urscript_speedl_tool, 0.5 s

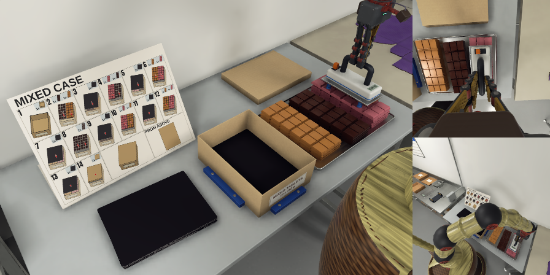R 460 595 965, 0 100 -1, 81 1 59, 17. Base. Camera 778, -1 69 72, 100 1 0

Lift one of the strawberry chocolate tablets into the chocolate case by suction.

speedl(in_tool([-0.012, -0.218, -0.066, -0.01, 0.00, -0.02]), a=5)
rq_move(237)
set_base([0.000, 0.000, 0.000])
